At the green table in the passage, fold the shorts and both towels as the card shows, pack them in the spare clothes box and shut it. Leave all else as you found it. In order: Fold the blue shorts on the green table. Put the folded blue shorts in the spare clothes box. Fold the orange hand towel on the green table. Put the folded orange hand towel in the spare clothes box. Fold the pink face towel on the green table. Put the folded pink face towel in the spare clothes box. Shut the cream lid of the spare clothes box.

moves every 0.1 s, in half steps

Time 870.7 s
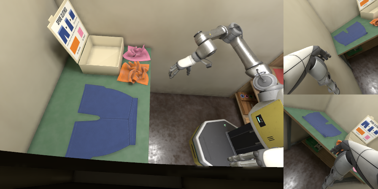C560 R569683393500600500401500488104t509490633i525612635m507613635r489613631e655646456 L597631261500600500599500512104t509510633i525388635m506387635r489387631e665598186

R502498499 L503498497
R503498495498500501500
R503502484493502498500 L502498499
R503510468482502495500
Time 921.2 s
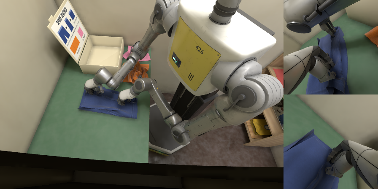C560 R422713374501600507400500505023t515529635i525566636m507570635r489563632e502672438 L478713359500600500599500512018t516468634i525434636m506434636r489434632e560678297

Rt501507500i500494500r500494499 Lt501495500i499505499m500506500r500506500
Rt501507499i500493499m500495500r500494499 Lt501495500i499501500m500506500r500506500
Rt501508499i500493499m500495500r500494500 Lt501495500m500506500r500506500
Rt501508499i500494499m500495500r500495500 Lt501495500m500506500r500506500
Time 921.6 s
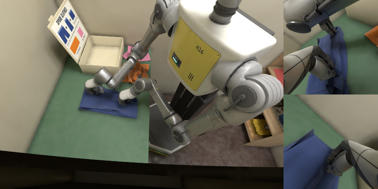C560 R422713374501600507400500505011t516534635i525558635m507564635r489555631e502672438 L479713359500600500599500512006t516462635i525438636m507441636r489442632e561678297

Ri500495500m500495500r500496500 Lt501495500m500506500r500506500
Rt500502499i499495500m500495500 Lt501494500m500506499
Ri499495499m500495500 Lt501494499
Rm500495500 Lt501493499
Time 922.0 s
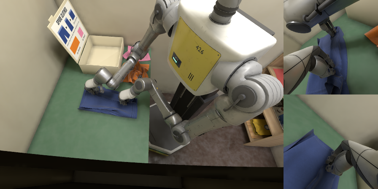C560 R422713374501600507400500505005t516535635i525552635m507558635r489552631e502672438 L479713359501600500599500512000t517458635i525438636m507447636r489448632e560678297

Rm500495500 Lt501493499
Rm500495500
Rt501504500m500499500 Lt501493498i500505498m500503498
Rt502516496i498493497m500497498 Lt502482493i499512496m499507497
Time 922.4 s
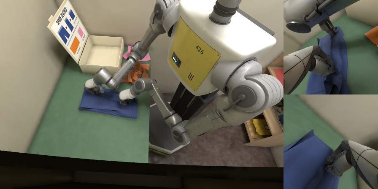C560 R422713374501600507400500505003t516534635i525552635m507554636r489552631e502672438 L479713359501600500599500512000t518454635i525438636m507448636r489448632e560678297

Rt503528490i496486494m499494496 Lt503472486i497518493m499510495
Rt504535485i495482491m499491495 Lt504468484i496520492m499510495
Rt504535485 Lt504470484
Rt504534485 Lt503471485
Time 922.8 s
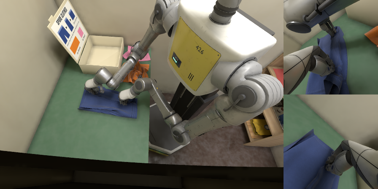C560 R422713374501600507400500505000t516537635i524551635m506554635r489552631e502672438 L479713359500600500599500512000t518451634i523438636m507451634r489448632e560678297

Rt504534485 Lt504470485i498521491
Rt504535485m499490495 Lt503470485
Rt504535485 L502502499t503470485
Rt504535485 Lt503471485
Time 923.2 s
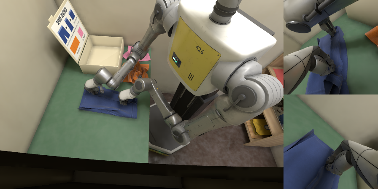C560 R422713374501600507400500505000t516537635i524552635m505554635r489552631e502672438 L479713359500600500599500512000t518450634i526441636m507451634r489448632e560678297

Rt504535485 Lt503471485
Rt504535485 Lt503471485
Rt504535485 Lt503471485
Rt504535485 Lt503471485
Rt504535485 Lt503471485
Rt504535485 Lt503471485
R501502502t504535485 Lt503471485
Rt504535485 Lt503471485
Rt504535485 L502502499t503471485
Rt504535485 Lt503471485
Rt504535485 Lt503471485
Rt504535485 Lt503471485
Rt504535485 Lt503471485
R502500499t504535485 L502500499t503471485
R501494497501500502500t504535485 L501494497501500502500t503471485
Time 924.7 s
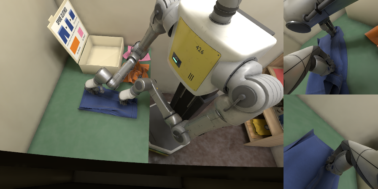C560 R422713374501600507400500505000t516537635i524552635m505554635r489552631e502672438 L478713359500600500599500512000t518450634i526441636m507451634r489448632e560678297

R501486497501498502500t504535485 L503486497t503471485
R501480496499496503500t504535485 L503482497501500504500t503471485
R501476496499496504500t504535485 L503480497t503471485
R503474495499496504500t504535485 L503476497499498504500t503471485
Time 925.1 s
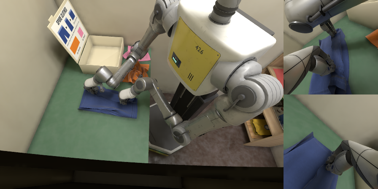C560 R422709373498600507400498502000t516537635i524552635m505554635r489552631e502672439 L478710359498600500599502512000t518450634i526441636m507451634r489448632e561678296

R503472495499498504500t504535485 L503474495t503471485
R501472496497498505500t504535485 L501476496501500504500t503471485
R501474496497496503500t504535485 L501476496501500504500t503471485
R503474495499496503500t504535485 L503476497t503471485
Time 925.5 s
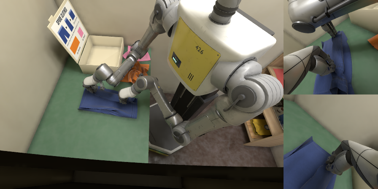C560 R422704373496600505400496500000t516537635i524552635m505554635r489552631e502672439 L478705358496600500599504513000t518450634i526441636m507451634r489448632e561678296

R503476495499496503500t504535485e490494507 L503478497499498503500t503471485
R503478495499496503500t504535485 L501480497499498504500t503471485
R503482497499498503500t504535485 L501482497t503471485
R503488497t504535485 Lt503471485
